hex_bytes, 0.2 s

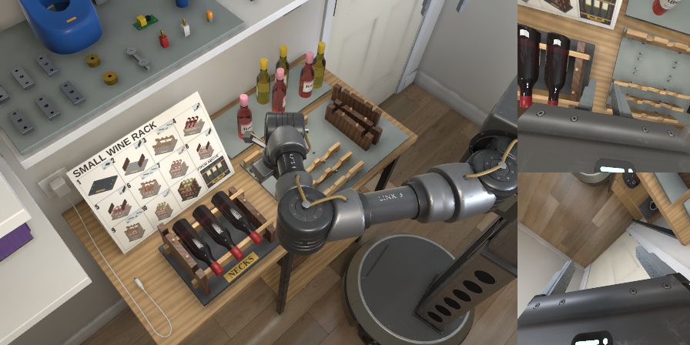R 594 925 1219, 0 100 0, -99 0 -15, 110. L 20 1038 657, -17 96 20, 75 0 66, 28. Base. Camera 1216, 0 84 54, 100 0 0

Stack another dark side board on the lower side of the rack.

80080080080080080000080DA5D8528157AC7FDBFC800800800
